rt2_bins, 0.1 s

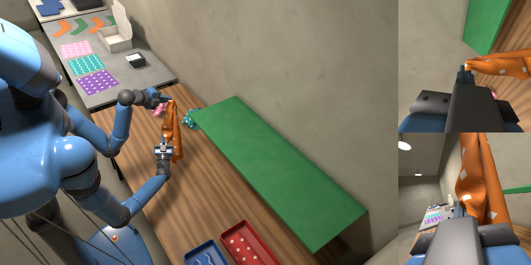R 517 140 283, 45 78 43, 87 -50 0, 6. L 556 146 492, 90 7 -43, -43 -3 -90, 2. Base. Camera 118 -825 1348, 38 59 -72, 85 -52 2

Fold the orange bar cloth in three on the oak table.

0 128 128 128 128 128 128 255 128 128 128 128 128 128 255 128 128 128
